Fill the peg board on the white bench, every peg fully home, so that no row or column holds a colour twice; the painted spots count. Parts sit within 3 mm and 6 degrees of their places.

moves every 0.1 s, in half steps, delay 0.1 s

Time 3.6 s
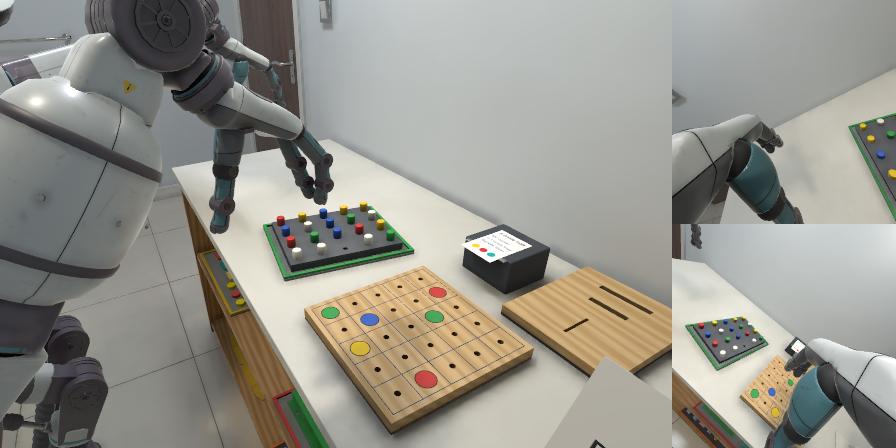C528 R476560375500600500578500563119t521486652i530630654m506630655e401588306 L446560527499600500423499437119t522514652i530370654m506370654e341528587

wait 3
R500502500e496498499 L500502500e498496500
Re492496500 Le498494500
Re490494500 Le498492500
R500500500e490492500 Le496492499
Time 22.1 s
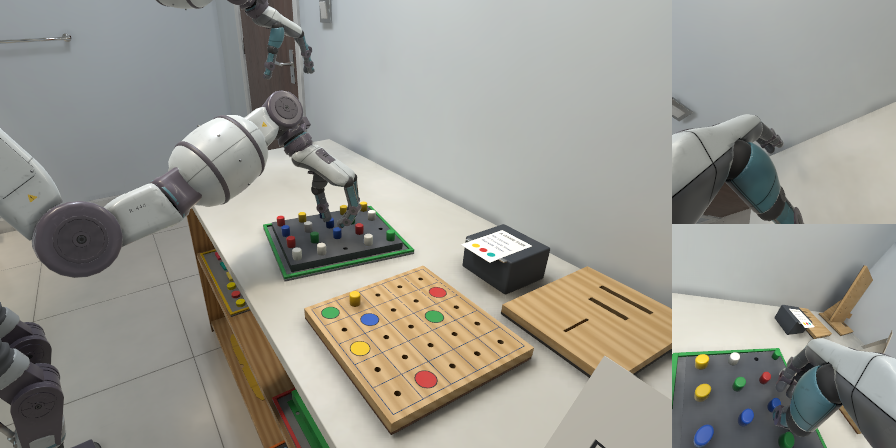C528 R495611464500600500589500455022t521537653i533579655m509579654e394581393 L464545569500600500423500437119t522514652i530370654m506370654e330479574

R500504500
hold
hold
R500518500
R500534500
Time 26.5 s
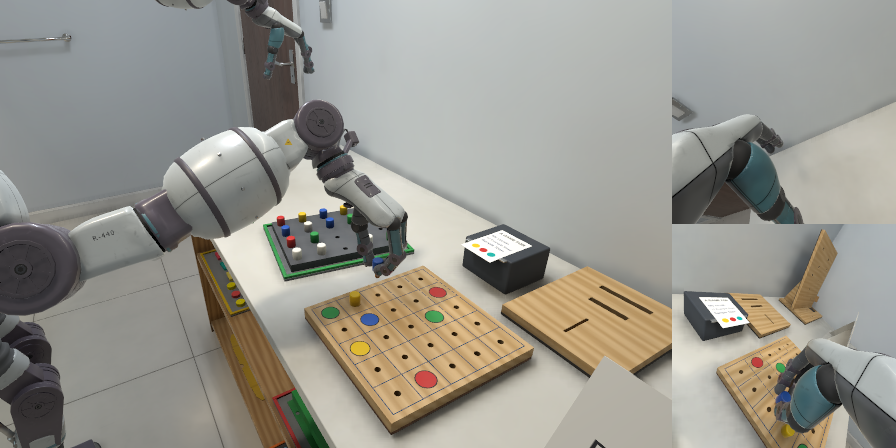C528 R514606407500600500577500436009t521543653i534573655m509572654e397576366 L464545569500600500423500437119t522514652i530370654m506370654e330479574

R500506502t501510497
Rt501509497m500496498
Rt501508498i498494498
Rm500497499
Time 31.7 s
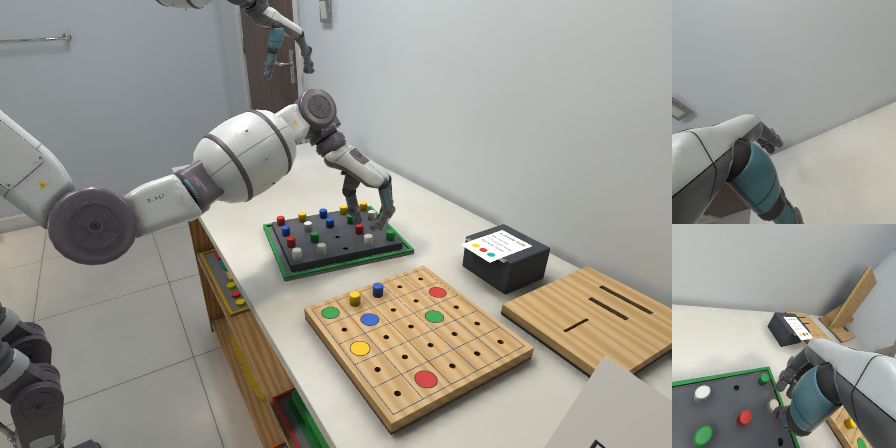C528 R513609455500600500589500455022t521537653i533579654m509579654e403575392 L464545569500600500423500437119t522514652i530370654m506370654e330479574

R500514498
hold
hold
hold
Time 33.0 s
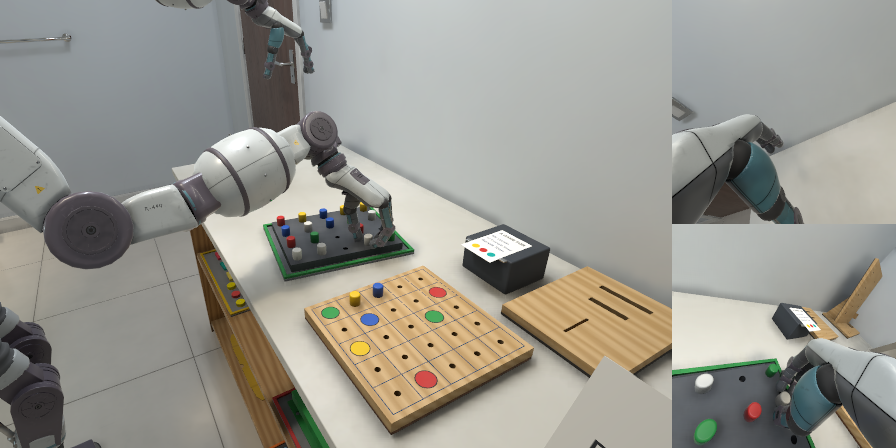C528 R513619455500600500589500455022t521537653i533579654m509579654e401577393 L464545569500600500423500437119t522514652i530370654m506370654e330479574

Rt500502500i500499500m500499500
Rt500506500i500496500m500495500
hold
R500502500t500505500i500496500m500495500
Rt501504499i500499500m500499499
Rt502514495i499495498m500495497
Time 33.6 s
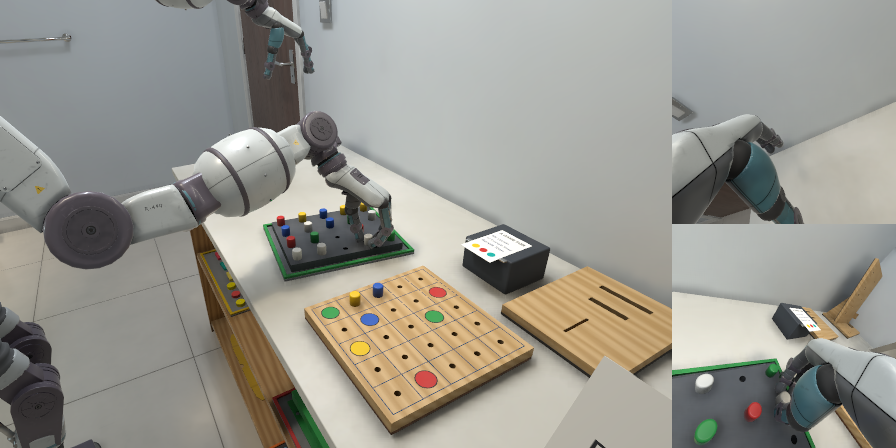C528 R513619455500600500589500455013t521541654i534575655m509574655e401577393 L464545569500600500423500437119t522514652i530370654m506370654e330479574

R500500500t503522492i498491497m499491496
R500490500t502519493
R500478500i498489496m500491496
R500462500i498488496
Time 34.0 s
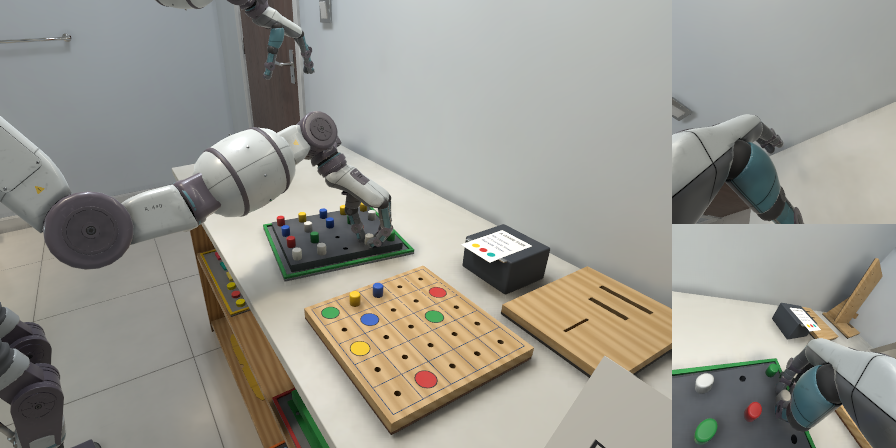C528 R513618455500600500589500455008t522545652i533576655m508572653e401577393 L464545569500600500423500437119t522514652i530370654m506370654e330479574

R500452498m500492497e513490493
R497442486500502500500t501517494e513490485
R494438469500504500500
R487450439500506502500t501516495i499489497m500493497
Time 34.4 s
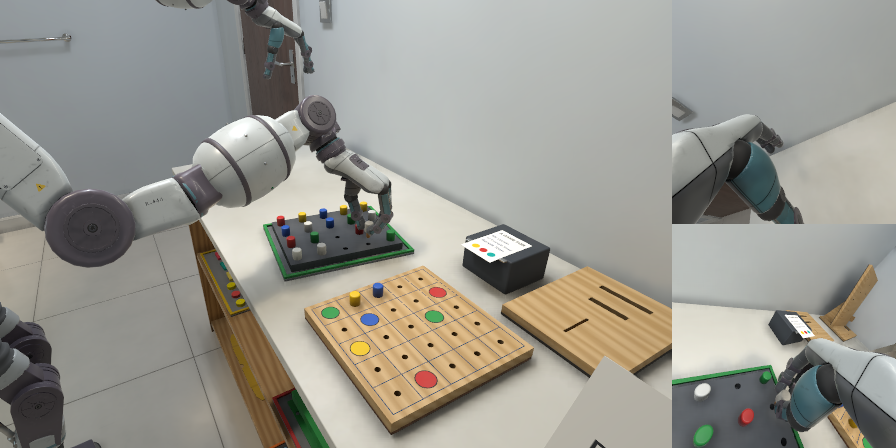C528 R513607453501600500589500454008t522545652i533575654m508572654e403575390 L464545569500600500423500437119t522514652i530370654m506370654e330479574

R483466416500508502500t501515495i499490497
R479482400500510502500m500494497
R478492394498510500500t500514496i498491497
R478500394498508500500t500513496i498492497m500495498
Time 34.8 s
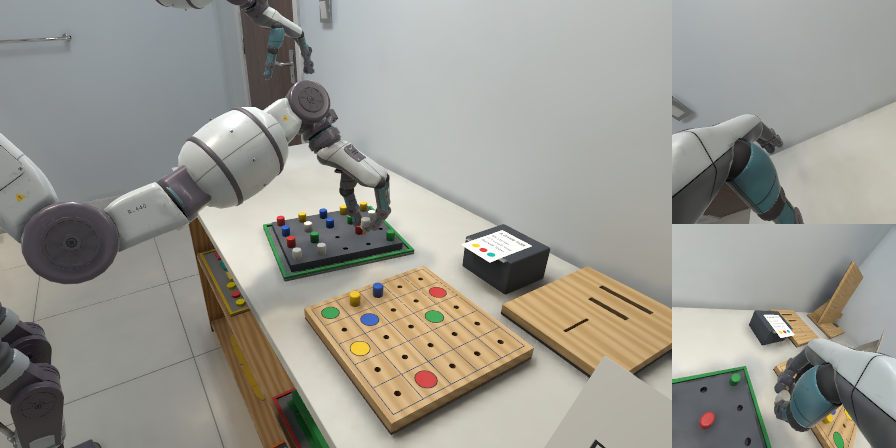C528 R509601436500600501586500449008t522545652i534575654m509572654e398577377 L464545568500600500423500437119t522514652i530370654m506370654e330479574

R478502394498508502500e470504423
R479502396500510502500t501512496m500495498e470502424
R480500394500510500500i498493498
R476502395500510500500t501511497m500496498
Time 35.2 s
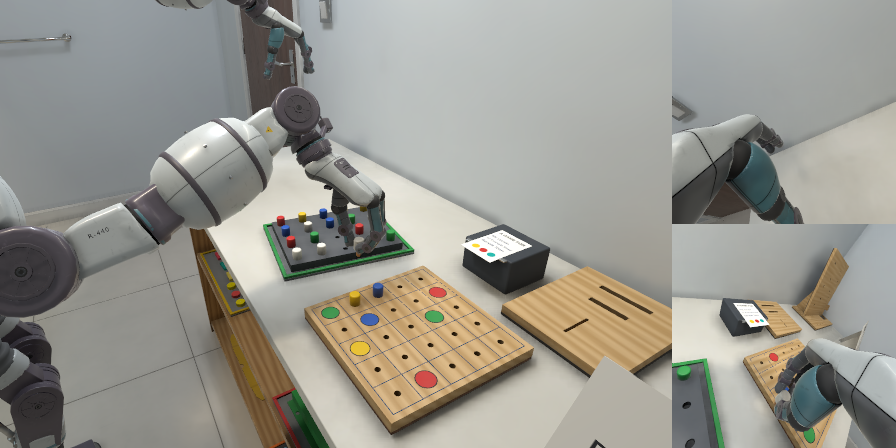C528 R505601415500600501583500444009t521544652i534575654m509573654e392578362 L464545569500600500423500437119t522514652i530370654m506370654e330479574

R479500396498510500500
R480502404498510502500
R482508414498510502500
R485514428498508500500t501510496e471496457
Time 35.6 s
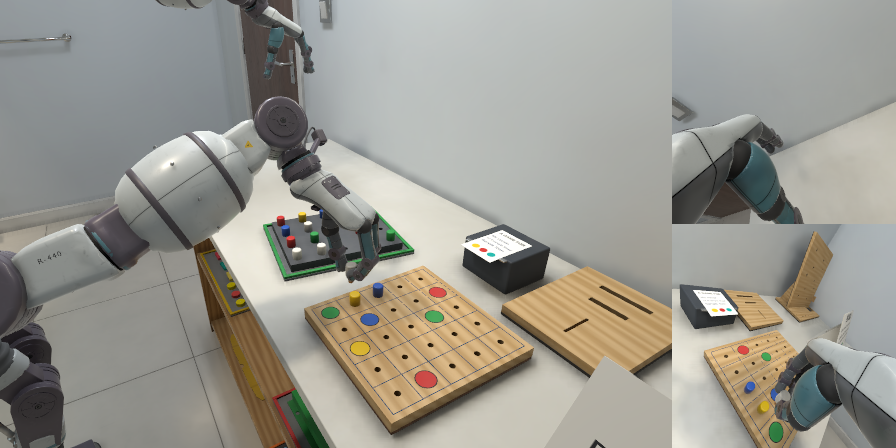C528 R501601395500600501579500439009t521545653i534575654m509573654e384579351 L464545568500600500423500437119t522514652i530370654m506370654e330479574

R488518443500506500500t501510497
R493520465
R494524483t501511496
R499520496498500500500t501512496i499492497m500495498
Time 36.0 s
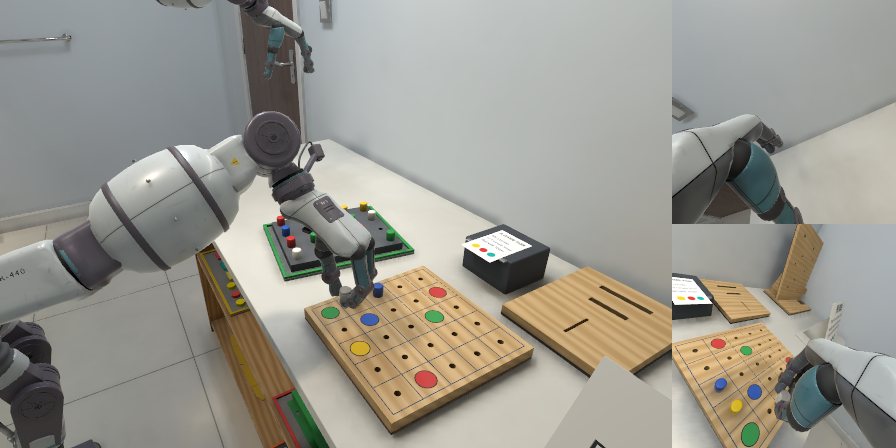C528 R498605385500600501577501436009t521544652i534575654m509573654e380579346 L464545568500600500423500437119t522514652i530370654m506370654e330479574

R500512500
Rt501513496
Ri498492497
Rt501514496m499494498
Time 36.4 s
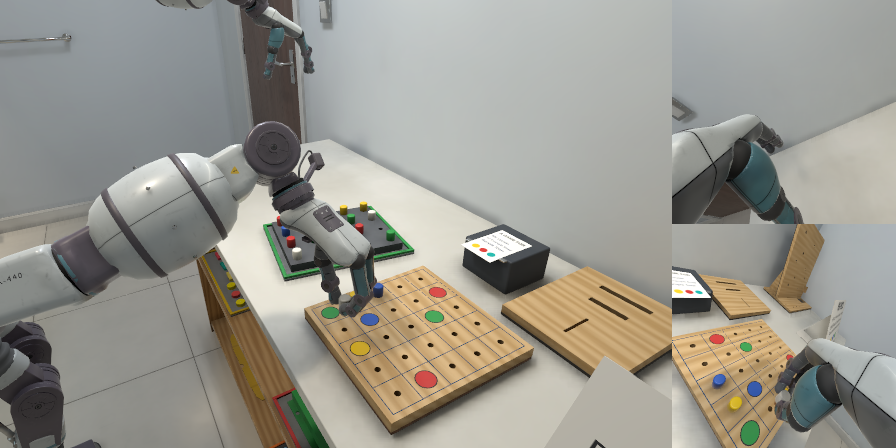C528 R498607384500600500577500436009t521544652i534575654m509573654e379579346 L464545569500600500423500437119t522514652i530370654m506370654e330479574

hold
Ri498491497
R500510500
R500526498
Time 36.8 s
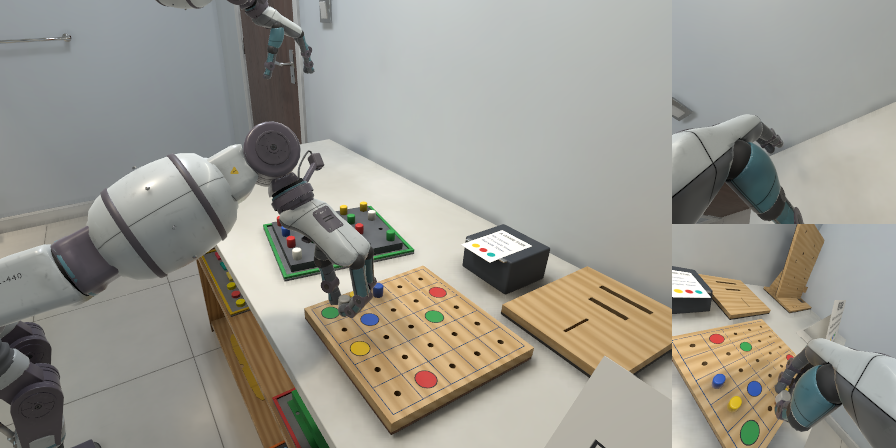C528 R498607384500600500577500436009t521545652i534575654m508572654e379579346 L464545569500600500423500437119t522514652i530370654m506370654e330479574

R498536498t501512496m500495498
R498532500
R500522500
R500516500i498492498m500496498
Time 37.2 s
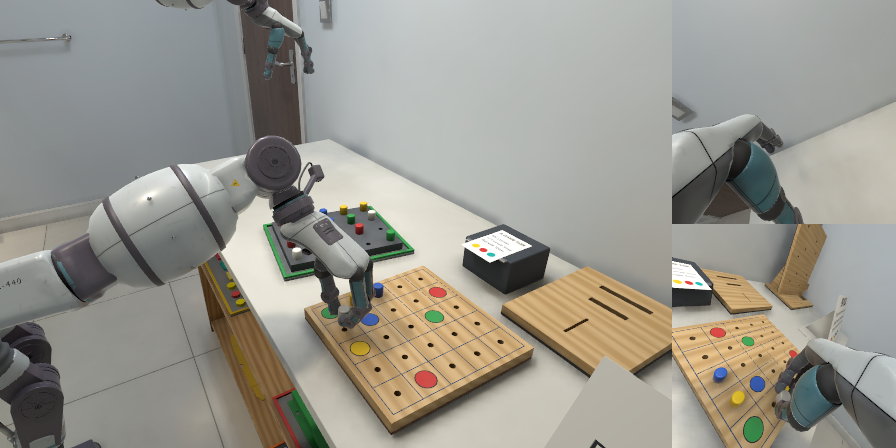C528 R498613384500600500577501436009t521545652i534575654m508572654e377580347 L464545568500600500423500437119t522514652i530370654m506370654e330479574

R500510500
hold
Rt501511497
Rt501510497
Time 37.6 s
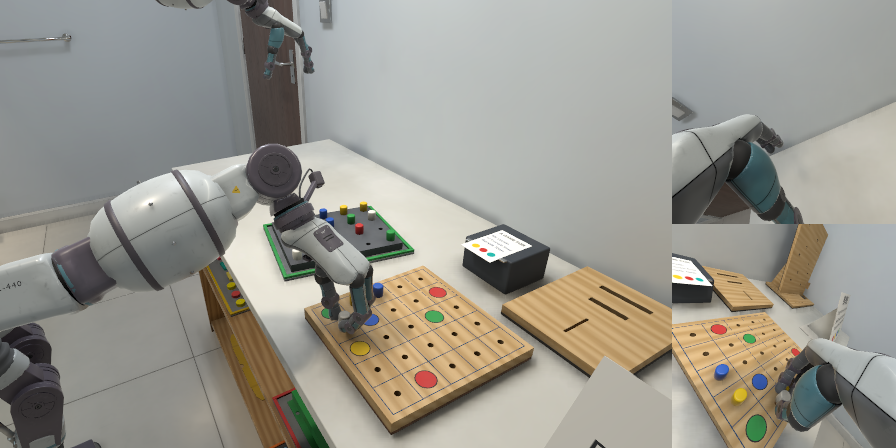C528 R498615384500600500577500436009t521545652i533575655m508573654e377580347 L464545569500600500423500437119t522514652i530370654m506370654e330479574

hold
R500502500
R500514500
R500524500t501510497i499493497
